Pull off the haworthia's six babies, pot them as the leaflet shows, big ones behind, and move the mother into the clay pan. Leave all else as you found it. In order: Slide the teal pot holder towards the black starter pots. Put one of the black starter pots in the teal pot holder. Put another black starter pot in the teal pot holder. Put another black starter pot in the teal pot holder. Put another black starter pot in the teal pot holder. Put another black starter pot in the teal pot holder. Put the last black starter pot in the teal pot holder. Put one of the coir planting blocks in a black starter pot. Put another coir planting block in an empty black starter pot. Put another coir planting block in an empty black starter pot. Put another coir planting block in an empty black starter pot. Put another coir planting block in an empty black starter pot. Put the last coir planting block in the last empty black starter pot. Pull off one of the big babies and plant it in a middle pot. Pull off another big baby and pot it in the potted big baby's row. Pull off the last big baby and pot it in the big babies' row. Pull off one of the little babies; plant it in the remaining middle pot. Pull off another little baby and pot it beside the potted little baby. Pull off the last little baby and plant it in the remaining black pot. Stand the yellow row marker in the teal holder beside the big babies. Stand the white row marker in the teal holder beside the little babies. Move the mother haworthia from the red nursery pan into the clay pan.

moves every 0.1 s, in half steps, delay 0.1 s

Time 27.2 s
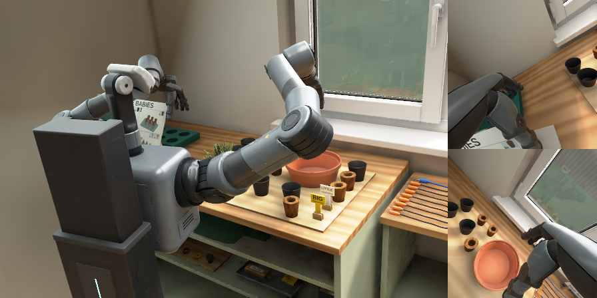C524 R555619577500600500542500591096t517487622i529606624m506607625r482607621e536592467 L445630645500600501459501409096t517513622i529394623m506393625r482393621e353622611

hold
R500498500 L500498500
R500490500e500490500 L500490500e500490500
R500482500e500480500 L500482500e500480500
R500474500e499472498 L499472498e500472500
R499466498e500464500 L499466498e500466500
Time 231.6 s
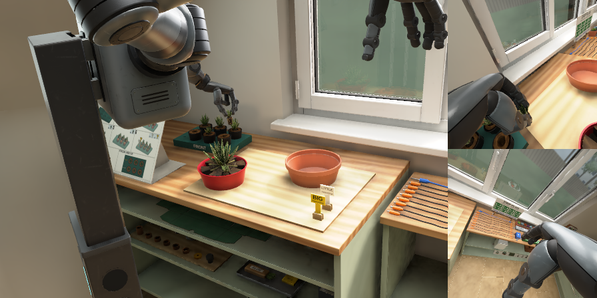C524 R570545436500600500590500544096t517487622i529606623m506607625r482607621e468512388 L493636650520593470414503450015t517471623i524443625m506436624r487458557e390561612

L477502520499464498500t501487497i500505498m500507497
L476502518500464500500t501486496m500508497
L474502519500462500500
L476502518500462500500
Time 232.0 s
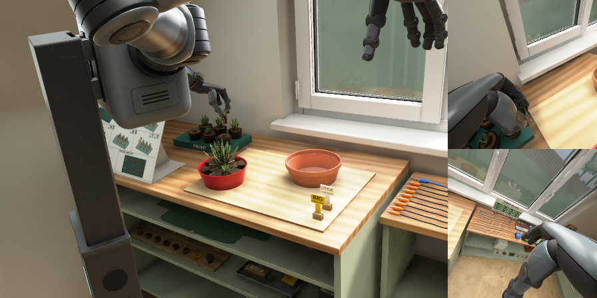C524 R570546436500600500590500544096t517487622i529606623m506607625r482607621e468512388 L488637655528593477431503428014t518470623i524443624m506436624r487458557e384563607

L474502519500462500500
L476502518502464499500
L476502516500464500500
L476502516500464500500
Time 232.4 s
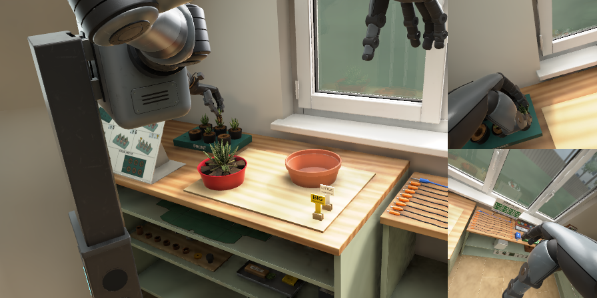C524 R570545436500600500590500544096t517487622i529606623m506607625r482607621e468512388 L483637659534593486454504411014t518470623i524443624m506436624r487458557e380575597

L476502516501464502500
L478504516501462502500
L478502516501462502500
L478502516500464500500
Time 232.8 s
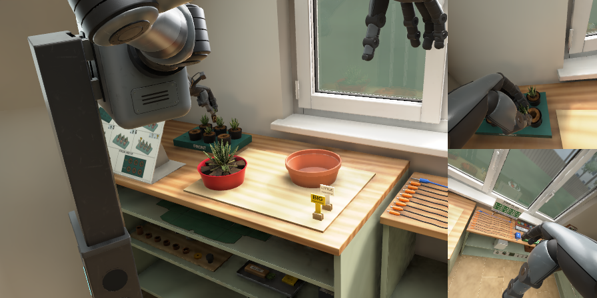C524 R569545436500600500590500544096t517487622i529606623m506607625r482607621e468512388 L477637663537593496481503402014t518470623i524443624m506436624r487458557e382586588

L478502517500464500500
L478504517499464503500t500486496
L480504517499464503500
L478504517499464503500
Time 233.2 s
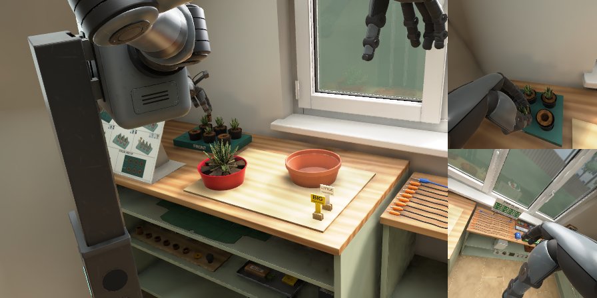C524 R570545436500600500590500544096t517487622i529606623m506607625r482607621e468512388 L472638667536593506509502400014t517470623i524443624m506436624r487458557e386593582

L478502517499464503500e526518496
L479502519501464502500e527516498
L479504519500464500500e529516499
L479504519498462501500
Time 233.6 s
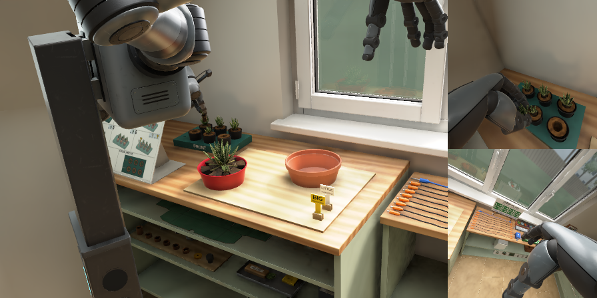C524 R570545436500600500590500544096t517487622i529606623m506607625r482607621e468512388 L467638671532593515536502407014t517470623i524443624m506436624r487458557e392597580

L478504522499462503500t500491498i500503500m500506498r500499499
L479504521499464503500t500490497i500503499m500507497
L479506521498464501500
L479506526498464501500t500491498m500506498
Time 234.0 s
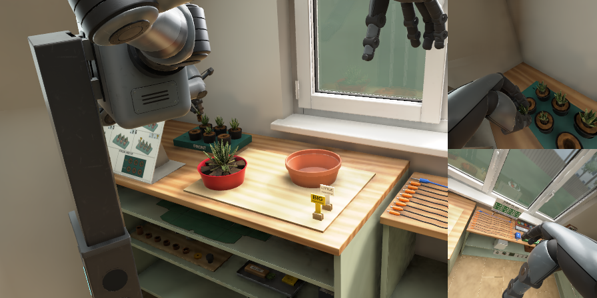C524 R570546436500600500590500544096t517487622i529606623m506607625r482607621e468512388 L462639676527594522561501421015t517471623i524443624m506436624r486457556e400601581

L479506526498464501500m500506498
L481508527500464500500t501491498e538502521
L484510530501462502500i500502500e542498526
L485510532499462503500
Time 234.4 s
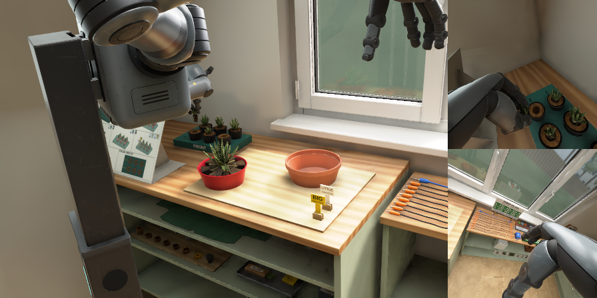C524 R570546435500600500590500544096t517487622i529606623m506607625r482607621e468512388 L457641682520594528581500441015t516471623i524443624m506436624r486457556e408602584

L488514535498464501500t501489497i500503499m500507497
L493518538500464500500t501490498m500506498
L495522537500464500500
L496526535500466500500t501488497m500507497
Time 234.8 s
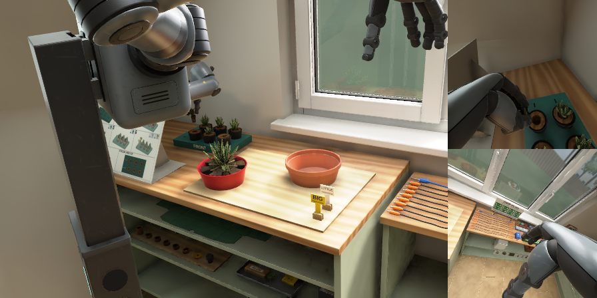C524 R570545436500600500590500544096t517487622i529606623m506607625r482607621e468512388 L455645690511594531594500466015t517471623i524443624m506436624r486457556e420601591

L498524526500474500500t501487496i500504499m500508497
L499520515500482500500t501486496i500505499
L497512505500490500500t501489497i500504499
Lt500492498i500503499m500507498
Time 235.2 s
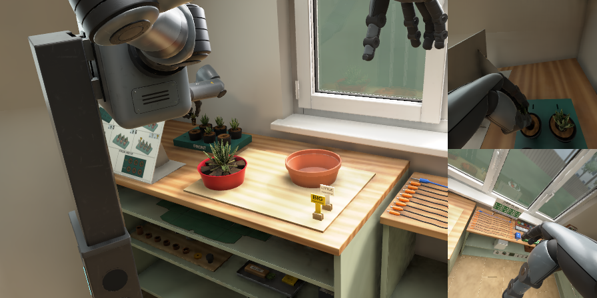C524 R570546436500600500590500544096t517487622i529606623m506607625r482607621e468512388 L454650695505594532599500484014t517470623i524443625m506435624r486457556e432597597

hold
hold
L499512498
L497526499
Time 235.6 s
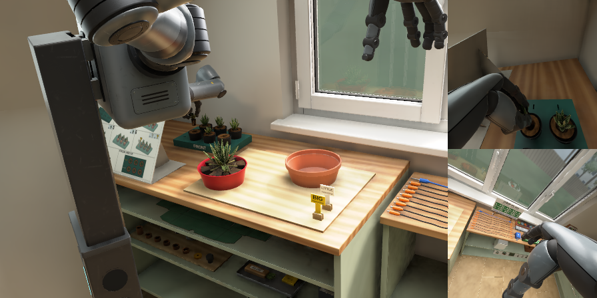C524 R569545435500600500590500544096t517487622i529606623m506607625r482607621e468512388 L454650695505594533599500484015t517471623i524443625m506435624r486457556e432597597

L496534499
L495536497
L497538499
L500536500
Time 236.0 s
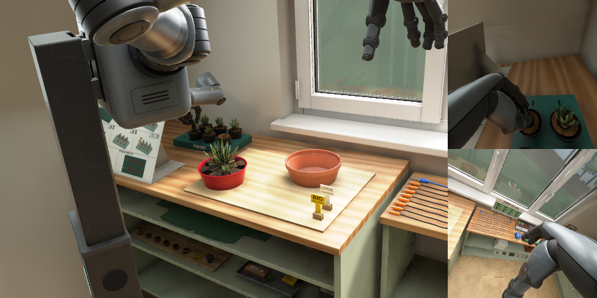C524 R570546436500600500590500544096t517487622i529606623m506607625r482607621e468512388 L453658695505594532599500483015t517471623i524443625m506435624r486457556e433597597

L500530500t501490497m500507497
L499522498t501491497
L500510500
Lm500506497
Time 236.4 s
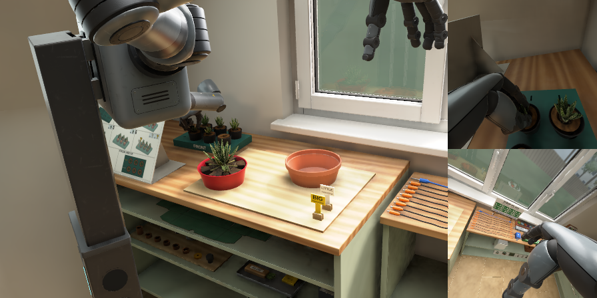C524 R570546436500600500590500544096t517487622i529606623m506607625r482607621e468512388 L453664695505594532599500483015t517471623i524443625m506436624r486457556e436596597

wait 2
L500502500t500493498i500502499m500505498
L500504500t500498500i500501500m500502500
Lt500501500i500499500m500499500
Lt500501500i500498500
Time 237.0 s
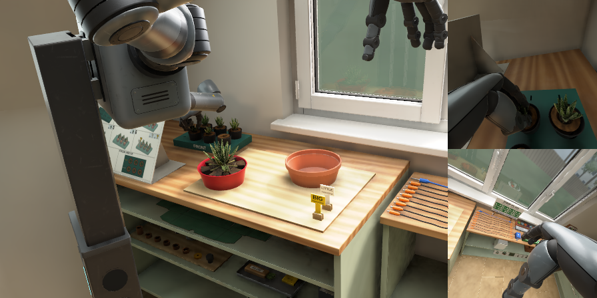C524 R570546435500600500590500544096t517487622i529606623m506607625r482607621e468512388 L453664695506594533599500483016t517472623i524443625m506435624r486457556e436596598

Lt500502500i500498500m500498500
L500498500t500502500i500497500m500497500
L499480496t500506500i501493500m500493500r500501502
L498460492t500511500i502483500m500488500r500502506
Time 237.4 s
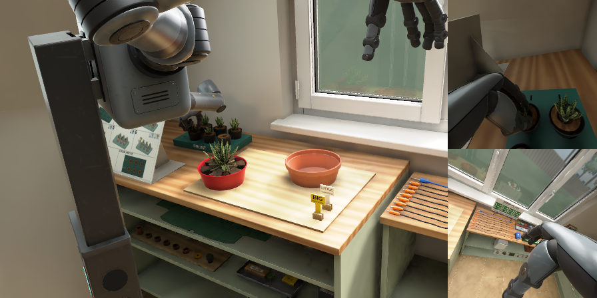C524 R570546436500600500590500544096t517487622i529606623m506607625r482607621e468512388 L453663694506594532599500483023t517475623i525439624m506431624r486457556e435597597

L498442488t500516500i502479500m500485500r500503506
L497436484t500511500m500490500r500502506
L499442477496510501500t500505501m500496501r500501505e462512485
L503454470494520502500t500501500r500500504e454512481
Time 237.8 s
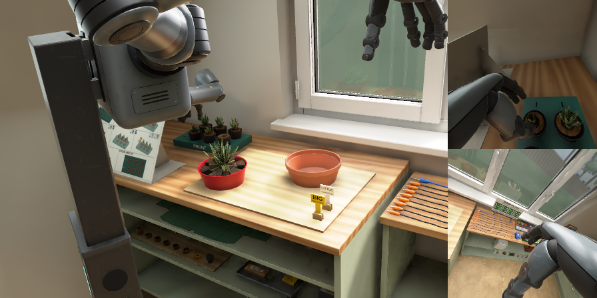C524 R570546435500600500590500544096t517487622i529606623m506607625r482607621e468512388 L453651692506594533598500482053t517488623i527419625m506418624r487460563e430599595

L503462457490526503500
L506468446489532504500
L507472443489534506500
L510478444489534506500
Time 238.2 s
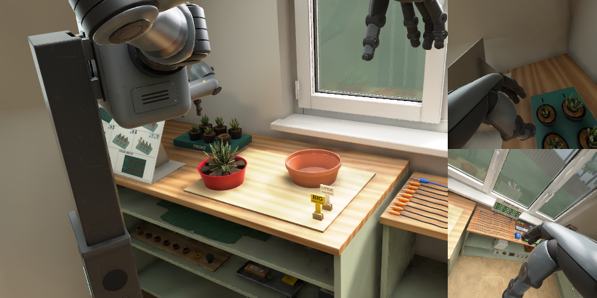C524 R569545436500600500590500544096t517487622i529606623m506607625r482607621e468512388 L454642680510597523591501459054t517489623i527418624m506418625r487460566e417603587

L512484446489536506500
L515488449491536505500
L514490451491534505500e460500481
L515490453492534507500e462496487
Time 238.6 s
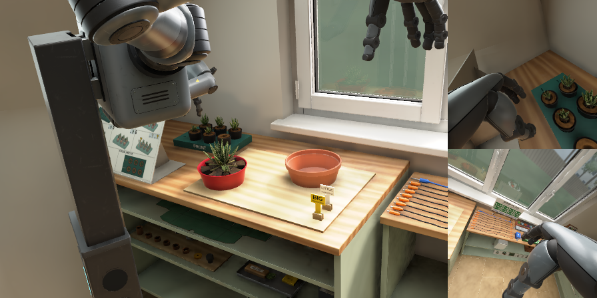C524 R570546436500600500590500544096t517487622i529606623m506607625r482607621e468512388 L457639669511598515579501439054t517489623i527418624m506418625r487460566e410604582

L515490455492534507500e465494488
L515492455492534507500
L515492455492534509500
L516492457492536509500
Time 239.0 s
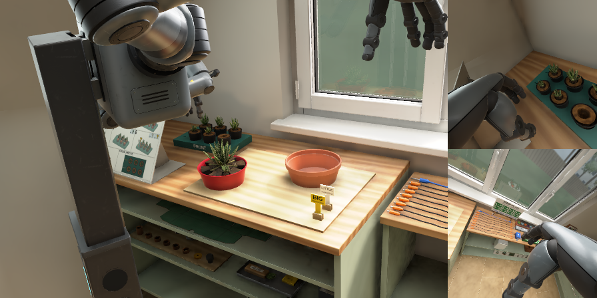C524 R570545436500600500590500544096t517487622i529606623m506607625r482607621e468512388 L460637659507600507560501420054t517489623i527418624m506418625r487460566e402603579

L516494457494536508500
L516494459496534508500
L516494459495534510500
L516494459495534510500
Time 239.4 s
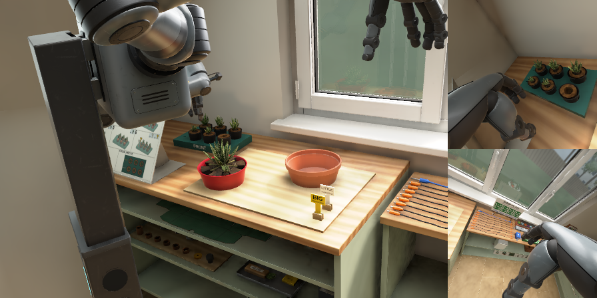C524 R570546436500600500590500544096t517487622i529606623m506607625r482607621e468512388 L463636649501600502536501407054t517489623i527418624m506418625r487460566e396601577

L516494459497534509500e472484505
L516494459497534509500
L516496457497534511500
L516496457499534511500
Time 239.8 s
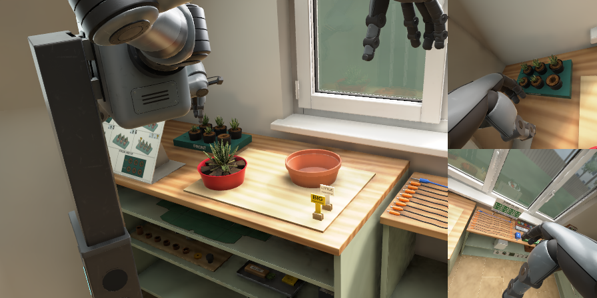C524 R570546436500600500590500544096t517487622i529606623m506607625r482607621e468512388 L467634640493600500511500401054t517489623i527418624m506418625r487460566e391598578

L516494459499534511500
L516494459499534511500
L518496457501534510500
L516496457502534512500e485482518
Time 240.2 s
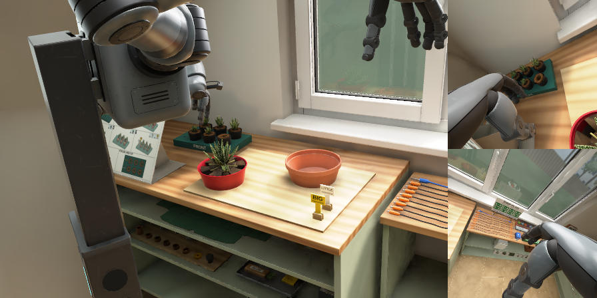C524 R570546435500600500590500544096t517487622i529606623m506607625r482607621e468512388 L470633631485599503485501401054t517489623i527418624m506418625r487460566e387595579

L515496455502534512500e487480519
L515496455504534511500e490484516
L517496455506534511500e493486517
L517498455506534511500e495486518
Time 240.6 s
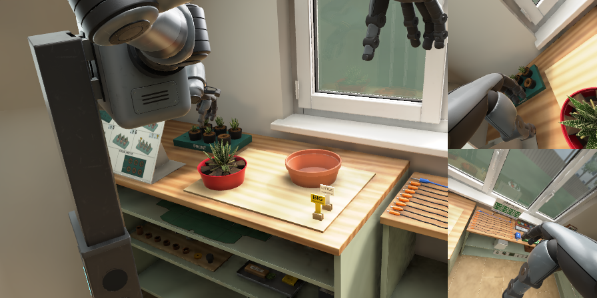C524 R570546436500600500590500544096t517487622i529606623m506607625r482607621e468512388 L474632620477596513456501410054t517489623i527418624m506418625r487460566e384590584

L517498455506534511500
L516498453506532511500
L516500453507532510500
L516500451507534510500
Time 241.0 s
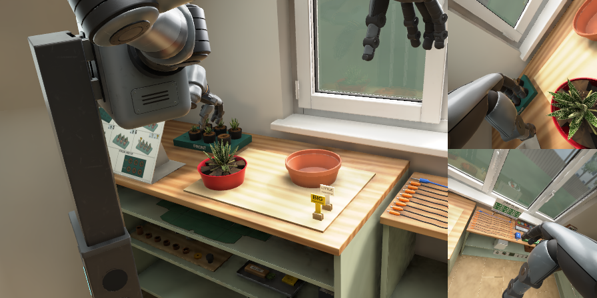C524 R570545436500600500590500544096t517487622i529606623m506607625r482607621e468512388 L477632611473594523437501422054t517489623i527418624m506418625r487460566e384588586

L513502450507534510500
L515502449509532508500
L515504449511532507500
L515506447511534507500e512494517
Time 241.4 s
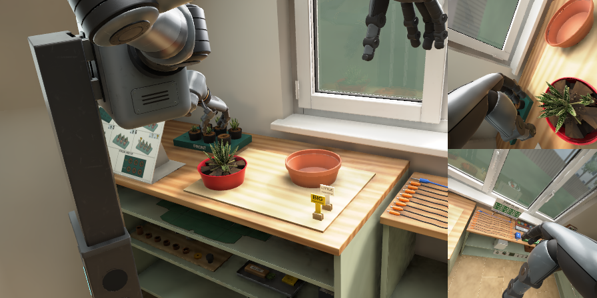C524 R570546436500600500590500544096t517487622i529606623m506607625r482607621e468512388 L481632600474589537419501441054t517489623i527418624m506418625r487460566e385587589

L514508445511534507500
L512512446510534505500
L512516446510534505500
L511522444512532505500
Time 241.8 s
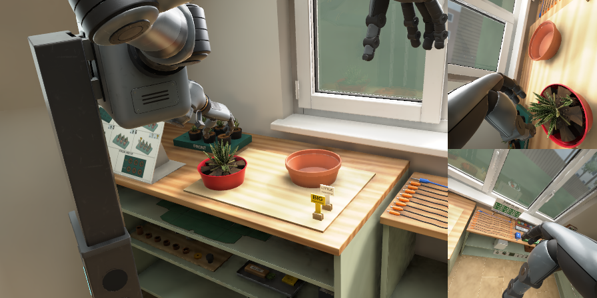C524 R570546436500600500590500544096t517487622i529606623m506607625r482607621e468512388 L484634588481584550407501464054t517489623i527418624m506418625r487460566e388587592

L510530444511532503500
L506538446511534503500
L505544450511534501500
L504550455509532501500e511502507
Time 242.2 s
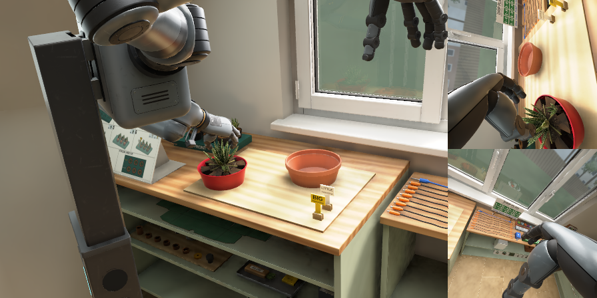C524 R570546435500600500590500544096t517487622i529606623m506607625r482607621e468512388 L486641576494578562401501489054t517489623i527418624m506418625r487460566e390589592

L502546474506524500500e512500511
L502536493504516499500
L500522500502510499500
hold
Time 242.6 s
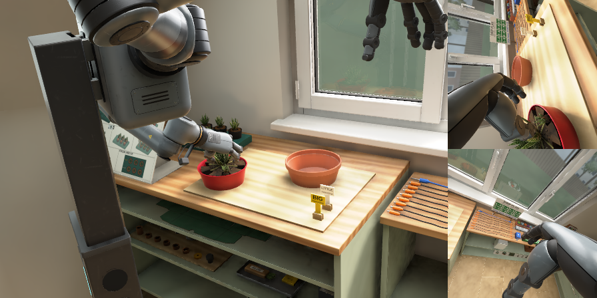C524 R570546435500600500590500544096t517487622i529606623m506607625r482607621e468512388 L487649571504575566400501506054t517489623i527418624m506418625r487460566e392589593

hold
hold
L499510509500502500500t500494500i500505500m500505499
L495524518500504500500
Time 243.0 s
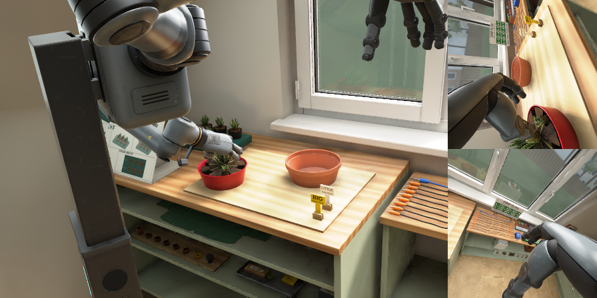C524 R570546435500600500590500544096t517487622i529606623m506607625r482607621e468512388 L487650572505575566400501507054t517489623i527418624m506418625r487460566e392589594

L496532527500508500500i500505500m500505500
L495536531500508500500t500496500i500505500m500504500
L498536532500506500500t500497500i500505500m500504500
L501536531t500497500i500505500m500505500
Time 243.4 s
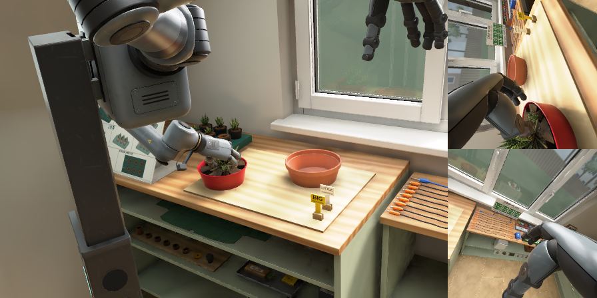C524 R570545436500600500590500544096t517487622i529606623m506607625r482607621e468512388 L486657578508575566401500512041t517482623i526425625m506425624r487460566e392586597

L503528524t500497500i500504500m500505500
L504520518t500497500i500504500m500504500
L501510510t500496500i500504500m500505500
Li500504500m500505500
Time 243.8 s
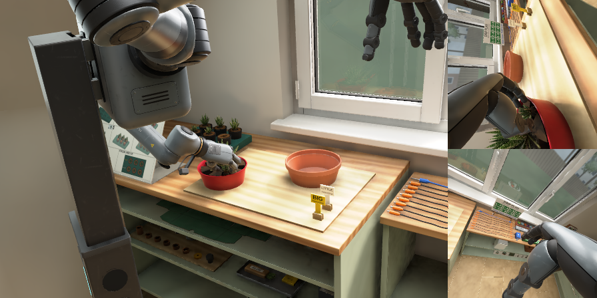C524 R570546435500600500590500544096t517487622i529606623m506607625r482607621e468512388 L487663582509575566401500513032t517479623i526430624m506430624r487460566e393585598

Lt500496500i500504500m500505500
Lt500496500i500504500m500505500
Lt500496500i500504500m500505500
Lt500496500i500505500m500505500
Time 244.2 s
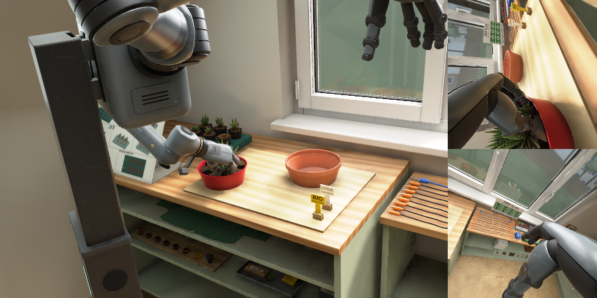C524 R570546436500600500590500544096t517487622i529606623m506607625r482607621e468512388 L487663583509575566401500513022t517474623i525435625m506437624r487460566e393585598

Lt500496500i500499500m500499500
Lt500496500i500498500m500498500
Lt500499500i500502500m500502500
Lt500496499i500505499m500505499r500500499
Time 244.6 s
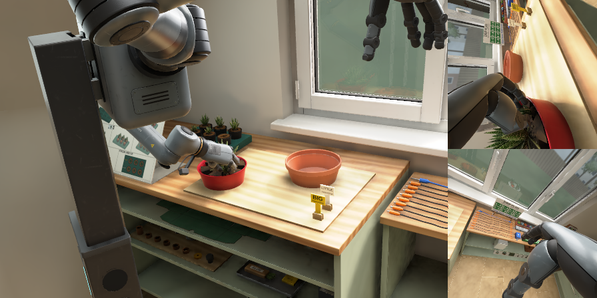C524 R570546435500600500590500544096t517487622i529606623m506607625r482607621e468512388 L487663582509575566401500513018t517471624i525435625m506437625r487460566e393585598

Lt500495499i499506499r500500497
Lt500493498m500505498
Lt500491498i500505499r500500497
Lt501490497m500505498r500500497
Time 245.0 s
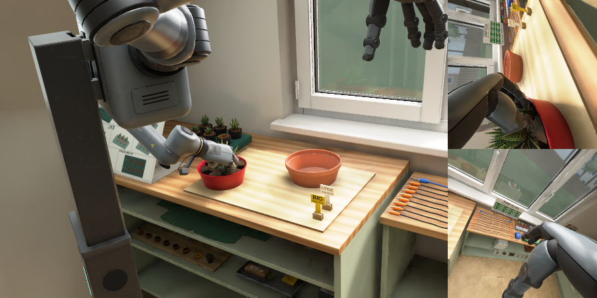C524 R570546435500600500590500544096t517487622i529606623m506607625r482607621e468512388 L487663582509575566401500513015t517470623i525438625m506440625r487460564e393585598

L500498500t501489497i500506498m500506498
L500496500r500500497
L500490500m500507497
L500488500t500496499i500502500m500505498r500499497
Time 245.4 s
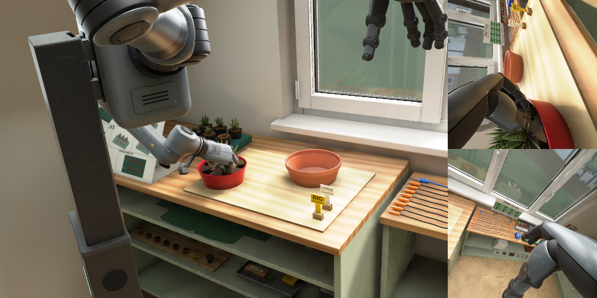C524 R570546436500600500590500544096t517487622i529606623m506607625r482607621e468512388 L487662582509575566401500513005t518464622i524443623m506441624r487460560e393585599

L500484500t500495499i500502500m500506498
L499482498t500494498i500502500m500506497r500499498
L499482498t500492497i500503499m500507497r500499499
L498490501t501493498i500504499m500505498r500499499
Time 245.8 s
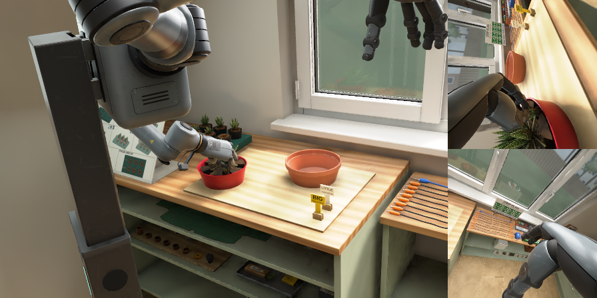C524 R570545436500600500590500544096t517487622i529606623m506607625r482607621e468512388 L487659582509575566401501513000t518460621i524445623m506446622r487459557e392584599

Lr500499499
Lt499507504i500498502m500498503r500502510
L500500500t499505503i500500502m500499503
Lt499502502i500501501m500500502
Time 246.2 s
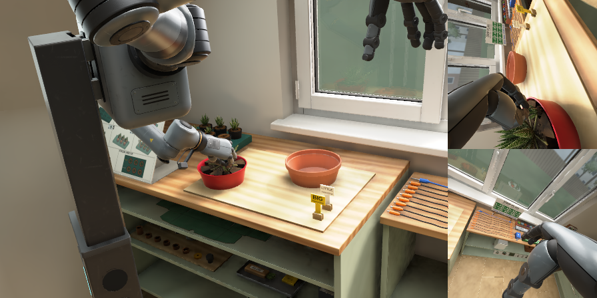C524 R570546436500600500590500544096t517487622i529606623m506607625r482607621e468512388 L487658582509575566401500513000t517461622i524445624m506448623r487460562e392583599

L499498496t500506501i501493500m500491501
L499492490t500512500i501487500m500485500
L498488486t500517500i502482500m500481500
L497488484t500518500i502482500m500481500
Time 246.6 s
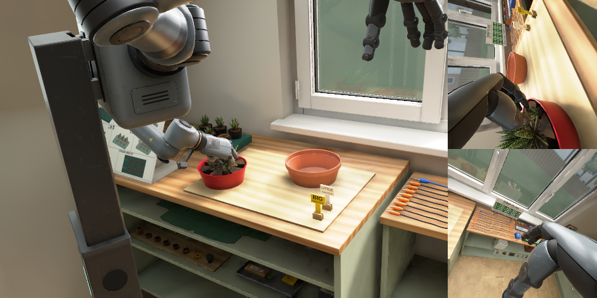C524 R570546436500600500590500544096t517487622i529606623m506607625r482607621e468512388 L487657581509575566401500513016t517470624i525437625m506437625r487460567e391583599

L498486482t500516500i501484500m500484500
L498486482i501490500
L496486482
L496486482500502500500
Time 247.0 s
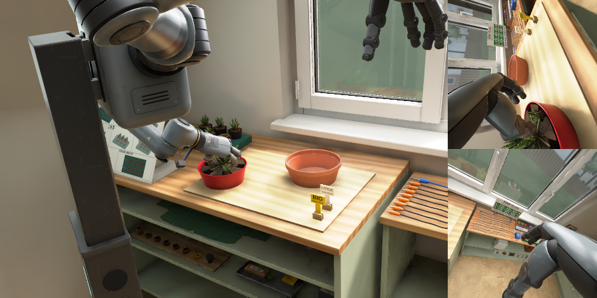C524 R570546436500600500590500544096t517487622i529606623m506607625r482607621e468512388 L486654577509575566401500513052t517487624i527419625m506419625r487460567e391584598

L499488484
L499488484
L496486482
L496486482
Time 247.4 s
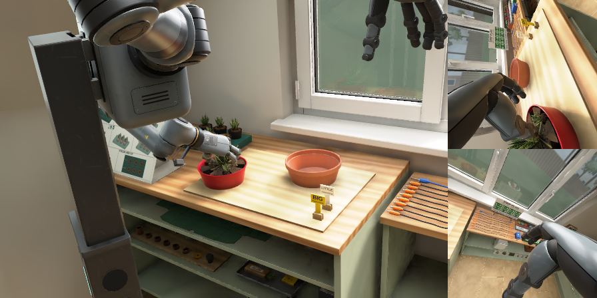C524 R570546436500600500590500544096t517487622i529606623m506607625r482607621e468512388 L486651573509575566401501514054t517488623i527418625m506418625r487460567e390585597

L498490486
hold
L499498498
hold
